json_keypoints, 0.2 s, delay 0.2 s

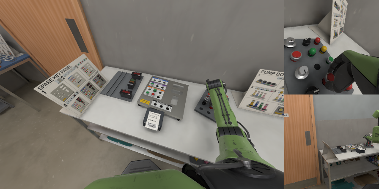R 462 -574 57, -1 0 -100, -28 -96 0, 22, tips 15 29 124, 23 66 125, 6 66 125, -10 40 60. Base. Camera 127 -9 642, 64 -7 -76, -10 -99 0
{"arm": {"points": [462.6, -574.8, 177.4, 467.9, -554.2, 57.4, 456.0, -594.7, 57.3], "thumb": [15.1, 28.9, 124.4], "index": [23.4, 66.3, 125.3], "middle": [5.8, 65.9, 125.4], "ring": [-9.8, 40.3, 60.0]}, "base": [0.0, 0.0, 0.000]}

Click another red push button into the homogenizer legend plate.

{"arm": {"points": [466.9, -570.5, 212.9, 470.5, -557.8, 92.9, 462.8, -584.1, 93.0], "thumb": [15.7, 39.1, 122.0], "index": [23.0, 62.3, 124.4], "middle": [6.5, 61.0, 123.9], "ring": [-9.8, 41.7, 56.8]}}
